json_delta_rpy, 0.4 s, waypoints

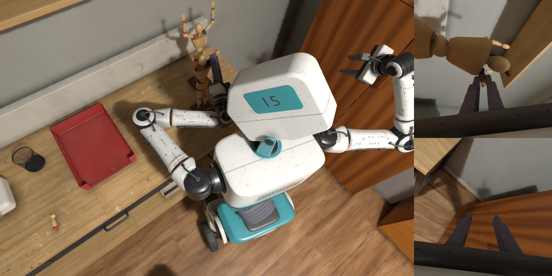R 283 -506 315, 68 -19 -71, 46 -64 61, 50. L 494 3 330, 95 -20 25, -13 48 86, 15. Base. Camera -174 316 1040, 43 -19 -88, -37 -93 2

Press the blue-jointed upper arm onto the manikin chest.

{"right": {"position": {"x": 0.3, "y": 0.3, "z": -0.2}, "rotation": {"roll": -0.2, "pitch": 0.1, "yaw": 0.8}}, "left": {"position": {"x": 0.7, "y": 2.2, "z": -17.0}, "rotation": {"roll": 0.2, "pitch": 1.1, "yaw": -0.2}, "grip": 0.00}}
